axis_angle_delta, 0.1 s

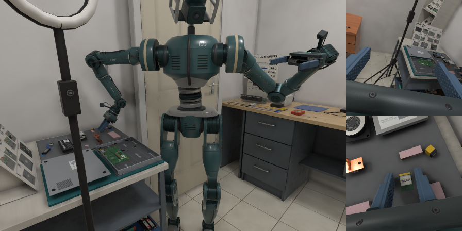R 26 -569 824, 44 -51 -74, -74 -67 1, 34. L 307 372 1216, 51 -85 -15, -84 -53 11, 110. Base. Camera 1094 91 1234, -95 -17 -27, -17 99 -2

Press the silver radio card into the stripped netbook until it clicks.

right position: 0.0 0.0 -0.1; rotation: 1.00 -0.06 0.00 0.4; gripper: 1.3
left position: 0.0 0.0 0.0
base: 0.0 0.0 0.0
